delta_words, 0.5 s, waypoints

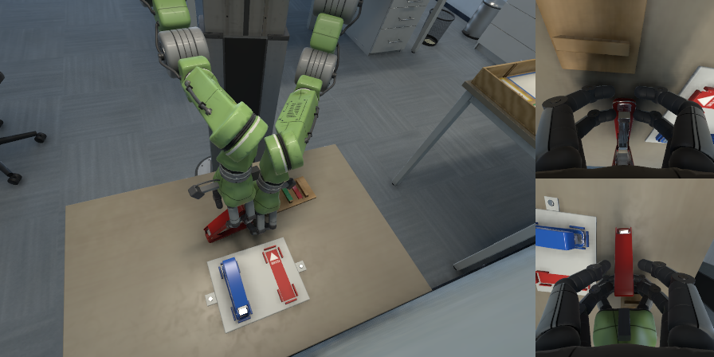R -22 576 313, -4 100 -2, -49 0 87, 37, tips 19 -27 147, 18 26 146, -18 26 146, -18 -26 146. L 27 664 338, -20 97 -12, 48 -1 -87, 23, tips 18 19 130, 18 -20 130, -18 -19 130, -18 20 130. Base. Camera 669, 9 81 58, 99 -11 0

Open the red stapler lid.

R left 1 near 2 cw 1 tipright 1 close 26t500512500i500489500m500489500r500512500 L right 1 down 4 away 1 tipaway 0 close 1t500501499i500500500m500495503r500504502 B500500500
